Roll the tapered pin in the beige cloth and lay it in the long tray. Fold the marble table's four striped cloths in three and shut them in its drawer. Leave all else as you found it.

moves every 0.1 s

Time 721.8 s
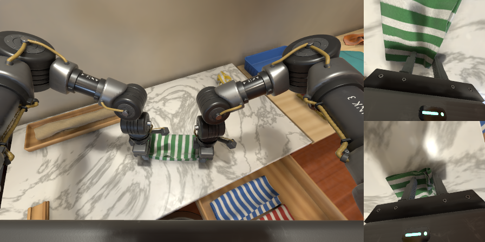C554 R521658322500600500497500400040e572557332 L464658324500600500497500400040e414555330 E500554

R500502503500500500496 L500501503500500500496
R500502503500500500500 L500502504
R500502503499500500496 L500502504500500500496
R500502503 L500501503
R500502503500500500496 L500501503499500500496
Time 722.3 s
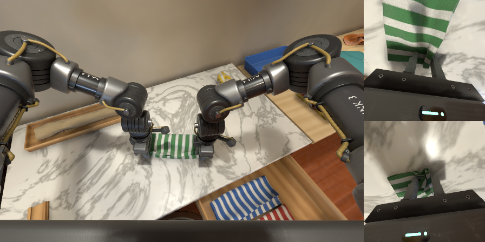C554 R521658323500600500497500400032e572557333 L464658325499600500497500400032e414554330 E500554

R501502503 L500502503
R501502503500500500496 L500502503500500500496
R500502503 L500502504
R500502503499500500496 L500502504500500500496
R500502504 L500501504
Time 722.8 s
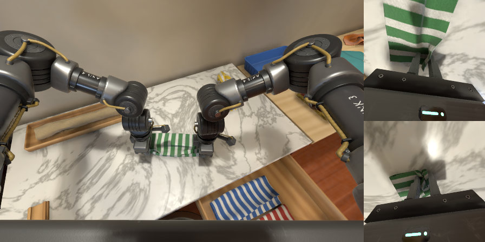C554 R521658324500600500497500400021e572557333 L465658327499600500496500400021e414554330 E500554

R501502503500500500496 L500502504500500500496
R501502504 L500502505
R501502505500500500496 L500501505500500500496
R500502506 L500502505
R500502504500500500496 L499502504499500500496
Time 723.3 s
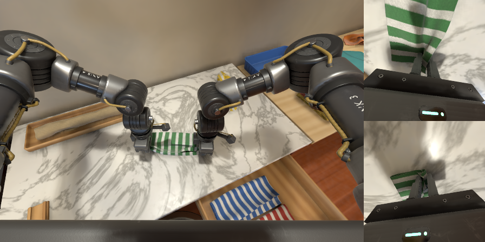C554 R521658326500600500497500400015e573557333 L465658329499600500496500400014e414554330 E500554

hold
R500502501500500500497 L499502501500499500497
hold
R501502501500500500497 L499501501500500500497
hold
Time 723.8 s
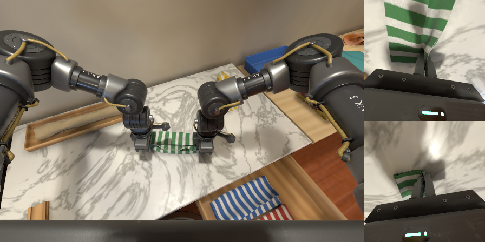C554 R521658327500600500497500400007e573557332 L465658329500600500497500400005e414554330 E500554

R501502500500500500497
hold
L499501501500500500497
hold
hold
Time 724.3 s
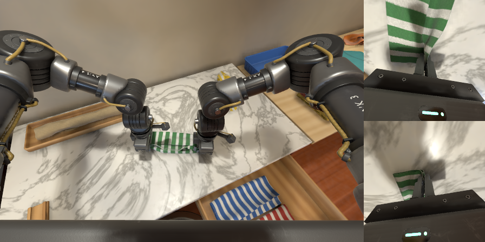C554 R521658326499600500497500400005e573557332 L465658329500600500496500400004e414554330 E500554

R501499503500500500505 L499498502500500501505
R501494506 L499493505
R500488509 L500487509
R500482511 L500483511
R500480512499500499500 L499481511
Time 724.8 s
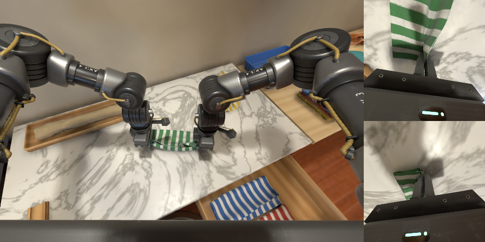C554 R521654329499600500497500400005e574553332 L465654331499600500496500400004e414550330 E500554

R500479513 L499479511
R500480512 L499479511
R501479511 L500479510
R501478509 L500478508e499481499
R500477507 L500477507501499500500e499480498
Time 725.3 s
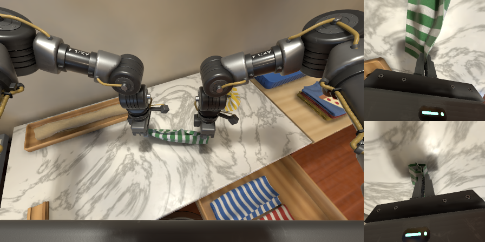C554 R521642336500600499497499400005e575545332 L464642337499600500496500400004e413542329 E500554

R500476505500499499500e500479500 L500476504e496480497
R500475503e499478498 L500475501500499500500e496481497
R499472503500499500500 L500472501500498500500
R500474501500498500500 L500474500
R500476501 L500476500500499500500
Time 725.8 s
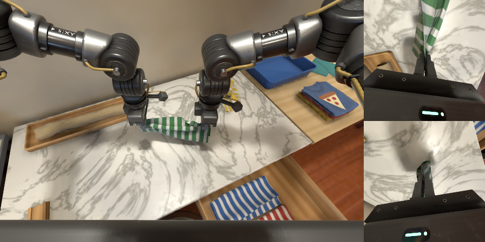C554 R521629338500600500499500400005e576534331 L464629339500600501499501400004e411532328 E500554

R500482501 L500482499
R500489501 L500489500
hold
L500499500
L500500500
